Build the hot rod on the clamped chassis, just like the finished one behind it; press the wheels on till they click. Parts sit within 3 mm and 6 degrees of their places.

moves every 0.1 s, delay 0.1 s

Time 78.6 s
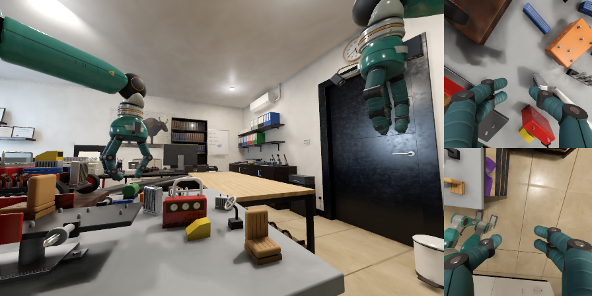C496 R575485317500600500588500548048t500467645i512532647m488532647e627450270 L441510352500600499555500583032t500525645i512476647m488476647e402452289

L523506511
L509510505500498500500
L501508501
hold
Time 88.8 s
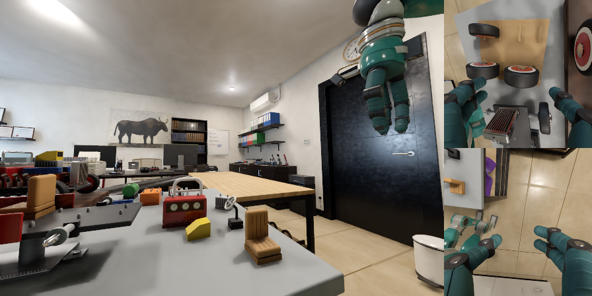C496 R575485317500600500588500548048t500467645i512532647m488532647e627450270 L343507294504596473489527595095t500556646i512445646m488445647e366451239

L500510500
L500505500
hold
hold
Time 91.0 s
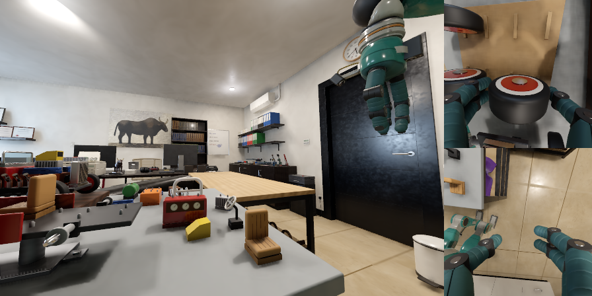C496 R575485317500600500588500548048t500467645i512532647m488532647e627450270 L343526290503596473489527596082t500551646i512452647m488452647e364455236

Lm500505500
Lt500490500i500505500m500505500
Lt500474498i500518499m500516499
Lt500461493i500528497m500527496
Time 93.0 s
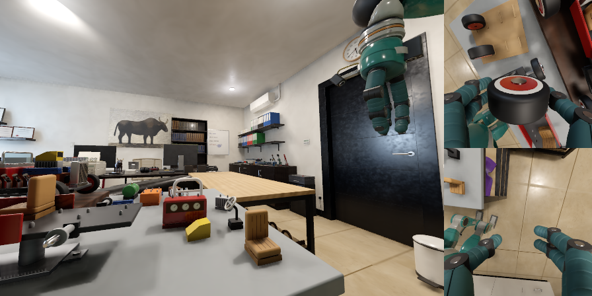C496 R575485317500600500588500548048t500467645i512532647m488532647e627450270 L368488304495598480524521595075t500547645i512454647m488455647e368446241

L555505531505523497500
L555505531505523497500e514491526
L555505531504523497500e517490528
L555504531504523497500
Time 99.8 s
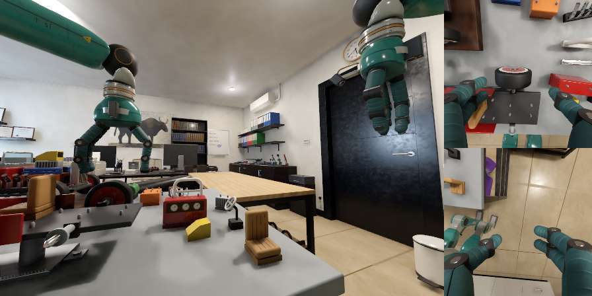C496 R575485317500600500588500548048t500467645i512532647m488532647e627450270 L443502336499600504595500531093t500556645i512446647m488446647e393442278

L548507501499501500500t500487500i500512500m500512500
L549510501t500495500i500512500m500512500e533499520
L550511501499502499500t500499500i500512500m500512500e535500519
L550510501t500498500i500511500m500511500
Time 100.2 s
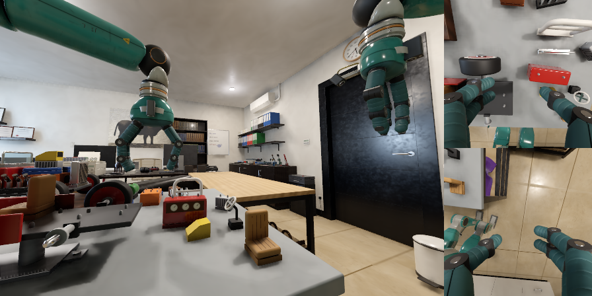C497 R575485317500600500588500548048t500467645i512532647m488532647e627450270 L463503336499600502595500530066t500541645i512458647m488459647e406441287

L549511501t500492500i500505500m500505500
L549511501500501500500t500499500i500501500m500501500
L548511500499502499500t500490499i500508499m500508499
L547510500t500497500i500502500m500502500
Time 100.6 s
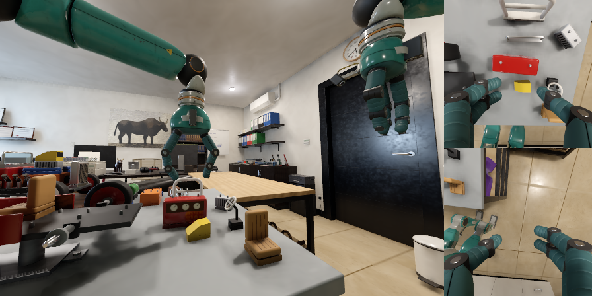C497 R575485317500600500588500548048t500467645i512532647m488532647e627450270 L485508336499600501596500528052t500537645i512467647m488468647e423444294

L542510501t500495500
L534509501500501500500
L523509500
L510510500
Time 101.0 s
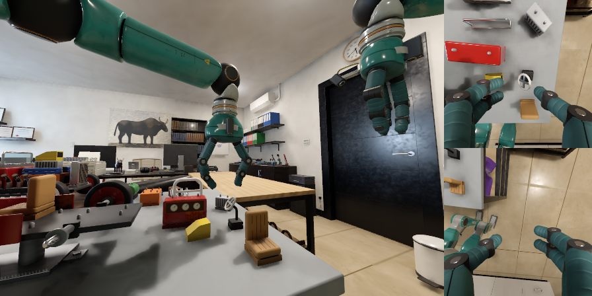C497 R575485317500600500588500548048t500467645i512532647m488532647e627450270 L503512336500600500596500526045t500532645i512470647m488470647e440448298

L502508500
hold
hold
L500500500
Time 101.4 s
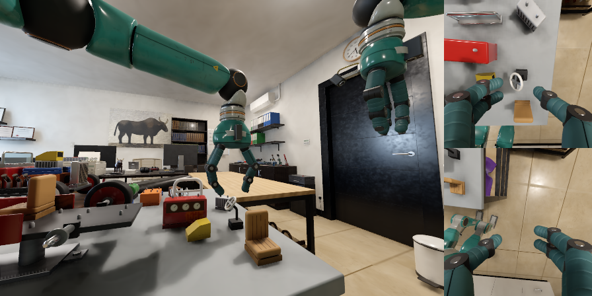C496 R575485317500600500588500548048t500467645i512532647m488532647e627450270 L506515336500600500597500526045t500532645i512470647m488470647e442449299

hold
L500503500
L500507501e502500500
L500514501
L500521500
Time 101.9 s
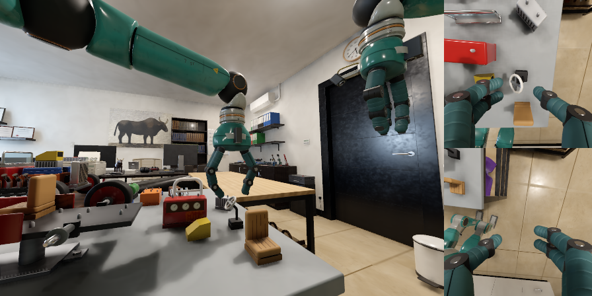C496 R575485317500600500588500548048t500467645i512532647m488532647e627450270 L506517336500600500597500526045t500532645i512470647m488470647e442449299

L500526500
L500525500
L502521501
L505517501
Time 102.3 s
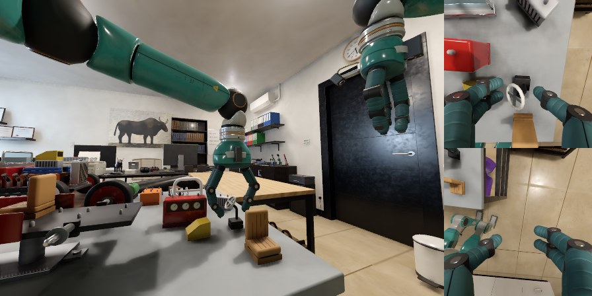C497 R575485317500600500588500548048t500467645i512532647m488532647e627450270 L506528336500600500597500526045t500532645i512470647m488470647e443454300

L505513501
L503510501
L501507501500501500500
L500504500
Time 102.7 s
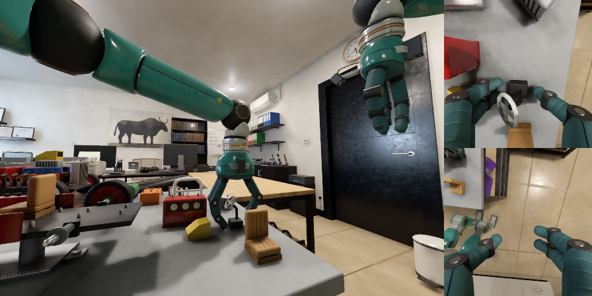C497 R575485317500600500588500548048t500467645i512532647m488532647e627450270 L508533337500600500597500526045t500532645i512470647m488470647e445458301

Lt500496500i500505500m500505500
hold
Lt500496500i500505500m500505500
Lt500496500i500505500m500505500
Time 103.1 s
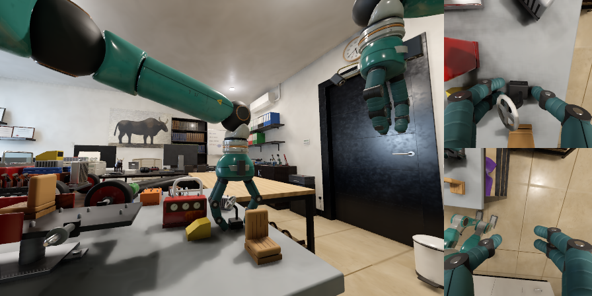C496 R575485317500600500588500548048t500467645i512532647m488532647e627450270 L508534337500600500597500525038t500529645i512473647m488473647e445459301

Lt500496500i500505500m500505500
Lt500496500i500505500m500505500
Lt500496500i500505500m500505500
Lt500496500i500505500m500505500
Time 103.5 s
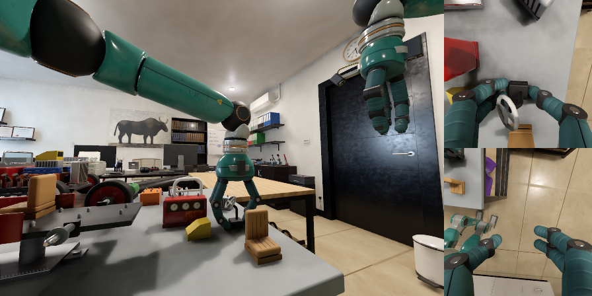C496 R575485317500600500588500548048t500467645i512532647m488532647e627450270 L508534337500600500597500525029t500524645i512478647m488477647e445459301

Lt500496500i500505500m500505500
Lt500501500i500501500m500505500
Lt500495499i500504499m500504499
Lt500489496i500508497m500507497
Lt500484494i500512496m500510496
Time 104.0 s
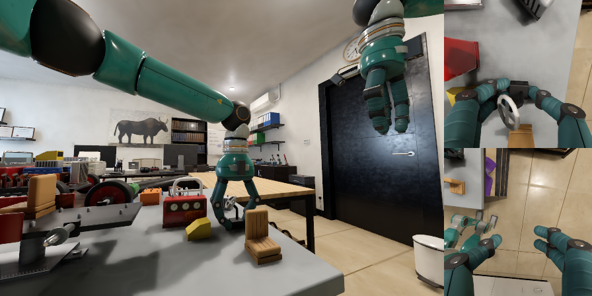C496 R575485317500600500588500548048t500467645i512532647m488532647e627450270 L508534337500600500597500525026t500523646i512480647m488481647e445458301

hold
L500497500t500485495i500512496m500511496
L500491500
L499479500
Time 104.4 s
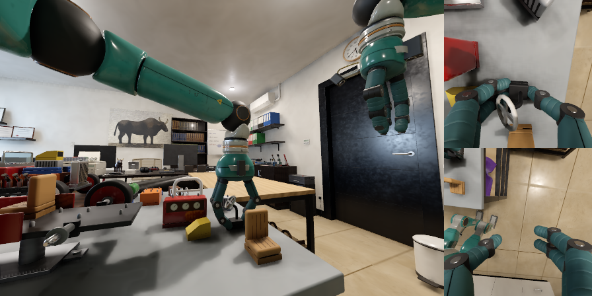C496 R575485317500600500588500548048t500467645i512532647m488532647e627450270 L508533337500600500597500525023t500521645i512481646m488481646e445458301

L498467499
L492463496500493500500
L482467492500482500500
L471475488500471500500e470474490
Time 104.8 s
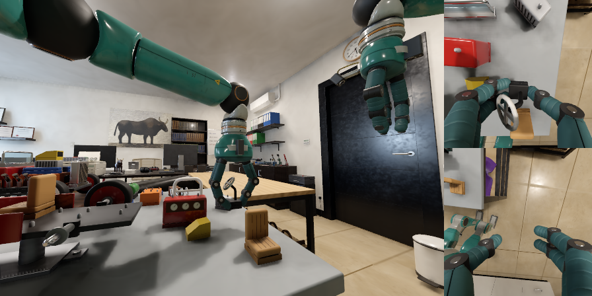C496 R575485317500600500588500548048t500467645i512532647m488532647e627450270 L506521336500600500596500529023t500521645i512481646m488481646e442452299

L463482484499463500500e465475488
L459487482499459500500e461478485
L458489482500458500500e460480482
L457489481500458500500e461480479
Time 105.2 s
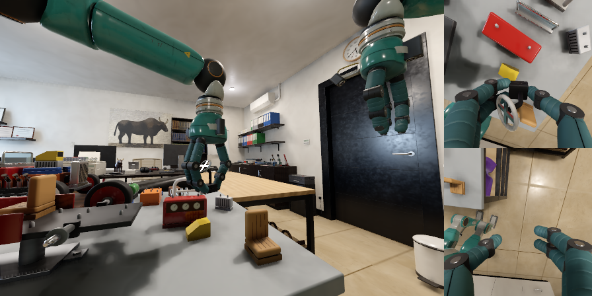C496 R575485317500600500588500548048t500467645i512532647m488532647e627450270 L491513330500600500568500573023t500521645i512481646m488481646e427441294

L458489481500458500500
L457489481499458500500
L457489481499458500500
L458489482499458500500
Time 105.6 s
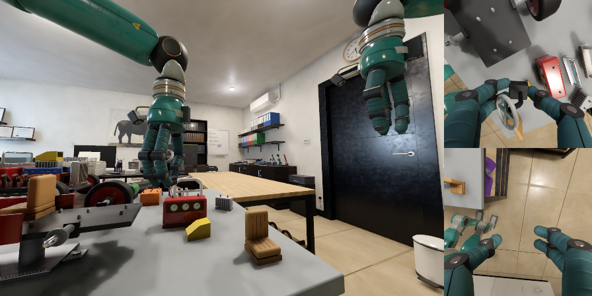C496 R575485317500600500588500548048t500467645i512532647m488532647e627450270 L472508321501600500511500599023t500521645i512481646m488481646e409433284

L458489482500458501500
L458489481500458501500
L457489481499458500500e464506468
L457489481499458500500e463513468
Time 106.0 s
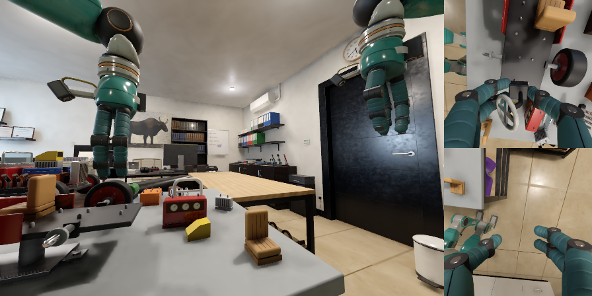C497 R575485317500600500588500548048t500467645i512532647m488532647e627450269 L453503313500600501449500586023t500521645i512481646m488481646e394430270

L457489482499458500500e466516468
L457488481500458501500e470514465
L457489481500458501500e473516465
L459490482500458500500e477516466
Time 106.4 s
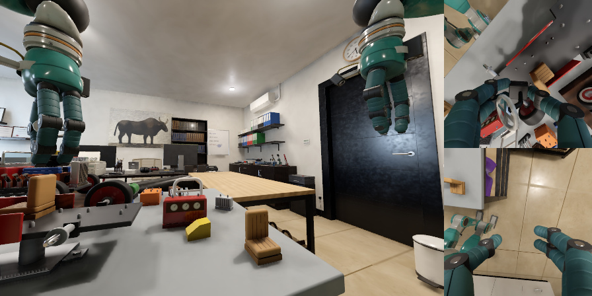C497 R575485317500600500588500548048t500467645i512532647m488532647e627450270 L434498305501600500408500538023t500521645i512481646m488481646e378436255

L461494483499459500500
L468500486499466500500
L477508490500476501500
L485517493500485501500
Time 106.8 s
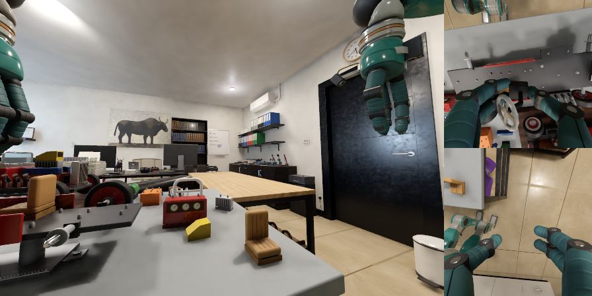C496 R575485317500600500588500548048t500467645i512532647m488532647e627450270 L417496298501600500402501480023t500521645i512481646m488481646e369443241

L492524496
L496529499
L499531500
L500527500
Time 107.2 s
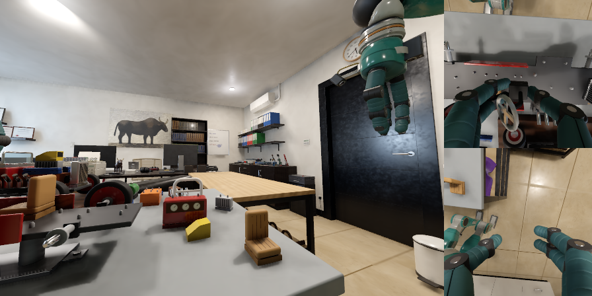C496 R575485317500600500588500548048t500467645i512532647m488532647e627450270 L413505296500600500406500467023t500521645i512481646m488481646e367447237

L500520499
L500512499500500500500
L500505500
hold
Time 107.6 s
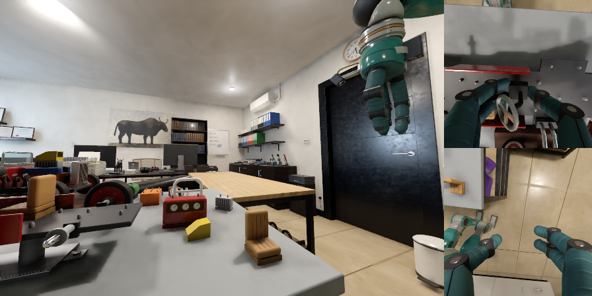C496 R575485317500600500588500548048t500467645i512532647m488532647e627450270 L413515296500600500405500467023t500521645i512481646m488481646e366448238

hold
L500503501499500499500
L500507502499499498500
L500508501
